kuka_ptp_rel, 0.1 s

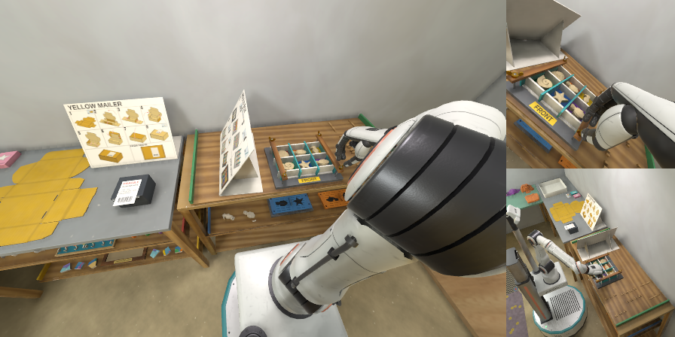R joints 58 -4 118 27 66 -107, 421 -302 148, 5 1 -100, 99 14 5, 13, tips 21 49 177, 33 84 178, 9 84 178, -14 57 94, -31 55 84. Torso joints 389. Base. Camera 16 143 652, 64 -10 -76, -16 -99 0

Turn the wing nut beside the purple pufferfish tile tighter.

PTP_REL {A1 -0.01, A2 0.07, A3 -0.02, A4 0.04, A5 -0.05, A6 -0.01}
GRIP(13.6)
